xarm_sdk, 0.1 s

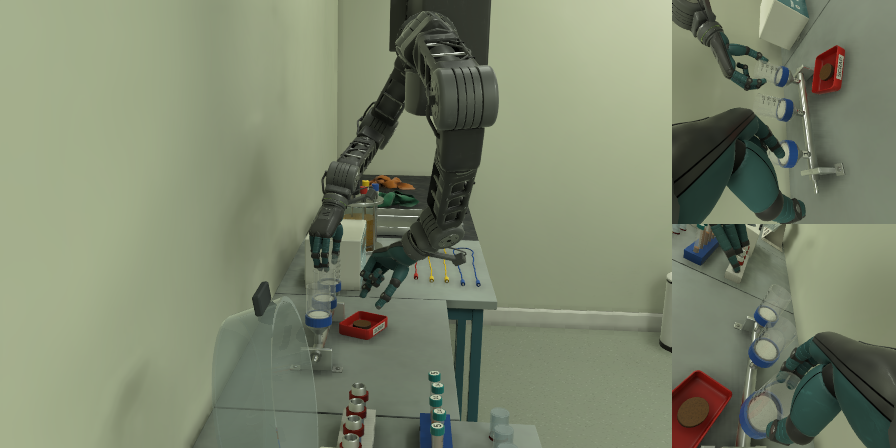R 261 22 166, -1 0 -100, 37 93 -1, 46, tips 12 15 124, 24 76 125, 7 76 125, -10 40 59. L 139 291 176, 49 29 -82, -50 86 0, 37, tips 15 -11 125, 15 -82 126, 6 -44 74, -10 -40 66. Base. Camera 61 1831 718, 10 -97 -24, -99 -10 1
right.set_servo_cartesian([260.8, 21.6, 165.6, -179.5, -0.6, 158.1])
right.set_gripper_position(406)
right.move_thumb(12.2, 14.8, 124.3)
right.move_index(23.8, 75.7, 125.3)
right.move_middle(6.5, 75.7, 125.1)
right.move_ring(-9.7, 40.1, 58.9)
left.set_servo_cartesian([139.2, 291.5, 176.1, 179.8, 34.5, -149.9])
left.set_gripper_position(328)
left.move_thumb(14.7, -10.9, 124.6)
left.move_index(14.9, -82.4, 125.6)
left.move_middle(6.2, -43.5, 74.4)
left.move_ring(-9.9, -40.0, 65.7)
base.move(0.0, 0.0, 0.0)

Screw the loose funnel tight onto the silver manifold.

right.set_servo_cartesian([258.6, 21.3, 164.6, -179.5, -0.3, 132.3])
right.set_gripper_position(275)
right.move_thumb(18.2, 36.2, 120.8)
right.move_index(22.3, 65.1, 123.8)
right.move_middle(5.9, 64.6, 122.6)
right.move_ring(-9.7, 41.2, 56.9)
left.set_servo_cartesian([138.1, 291.4, 176.1, 179.8, 34.5, -149.9])
left.set_gripper_position(329)
left.move_thumb(14.7, -11.0, 124.6)
left.move_index(14.9, -83.1, 125.6)
left.move_middle(6.2, -43.5, 74.5)
left.move_ring(-9.9, -40.1, 65.4)
